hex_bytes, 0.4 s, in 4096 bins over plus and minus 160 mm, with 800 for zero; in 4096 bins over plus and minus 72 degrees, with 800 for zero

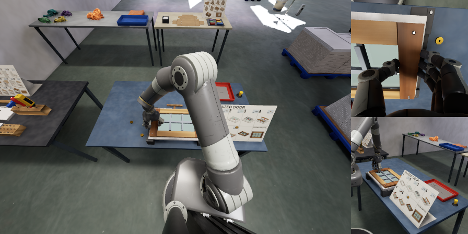R -163 776 438, -1 100 1, -100 -1 3, 46, tips 0 -37 175, 30 33 178, 0 33 178, -30 33 177. Base. Head 11 57. Camera 1680, 0 84 54, 100 0 0

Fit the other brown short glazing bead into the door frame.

8007F482480D80380EC7C80064889780090A8438008FC83F8008F8848800800800800800
